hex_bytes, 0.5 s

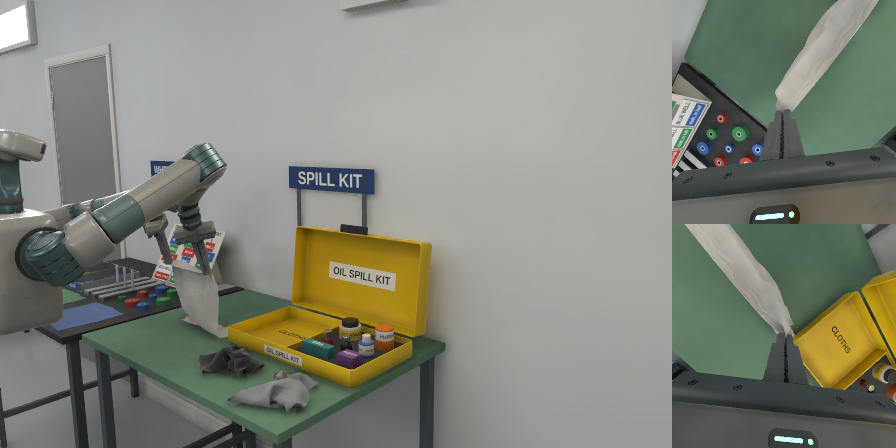R -451 456 1859, 17 96 20, 98 -18 3, 2. L -628 455 2019, 18 96 19, 7 18 -98, 2. Base. Camera 697, 0 16 99, 100 1 0

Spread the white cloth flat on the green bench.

B37B3E5D874C8C4807FFFB3F4C45D48D48BE7F9F9A800800800
